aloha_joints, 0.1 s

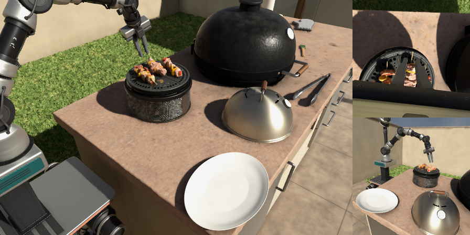R joints -14 39 -19 70 24 53 -86, 709 68 243, 35 13 -93, 92 -26 30, 23. Torso joints 280. Camera -66 -811 743, 60 52 -61, 65 -76 -1
[-0.250, 0.688, -0.334, 1.220, 0.415, 0.932, -1.496, 0.18, 0.280]

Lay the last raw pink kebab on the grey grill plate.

[-0.318, 0.555, -0.390, 1.317, 0.345, 0.958, -1.477, 0.49, 0.280]
